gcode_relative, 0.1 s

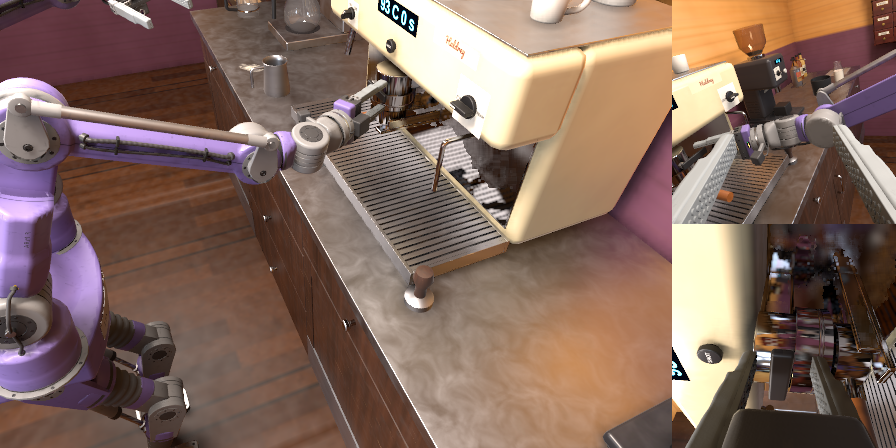R 693 -53 270, 86 50 -1, -1 0 -100, 44. L 324 123 430, 44 -90 -7, -89 -42 -15, 80. Camera 252 -826 744, 30 66 -69, 92 -40 1

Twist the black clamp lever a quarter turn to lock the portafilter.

G4 P0
